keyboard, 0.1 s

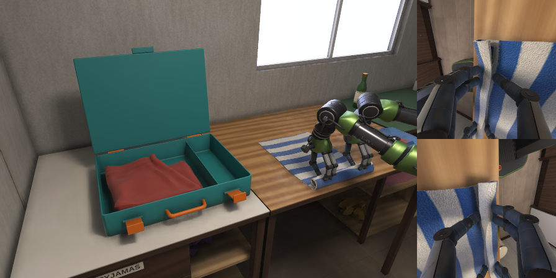R 568 585 896, 15 92 -35, 37 -38 -85, 19, tips 0 -19 145, 12 18 146, -12 18 147. L 412 584 831, 15 92 -35, -36 38 85, 19, tips 0 19 145, 12 -17 147, -12 -18 147. Base. Camera 620, 0 46 89, 100 1 0

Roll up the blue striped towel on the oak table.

R> i3 j1 z2 L> i3 j1 z2 thumb 0 1 0
